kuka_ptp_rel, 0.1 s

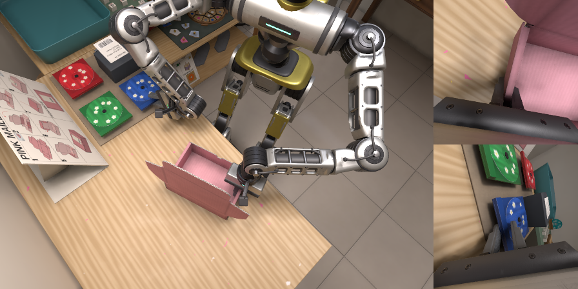R joints 95 25 -140 113 80 -102 104, 314 -315 36, -9 -84 -53, -19 -51 84, 22. L joints 68 30 -84 94 62 -82 65, 477 102 18, 16 0 -99, 1 -100 0, 9. Torso joints 414. Base. Camera 769 105 920, -41 -14 -90, -46 89 7

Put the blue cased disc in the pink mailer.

R: PTP_REL {A1 0.87, A2 0.10, A3 -0.18, A4 0.59, A5 0.46, A6 -0.02, A7 -0.08}
R: GRIP(16.4)
L: GRIP(7.4)
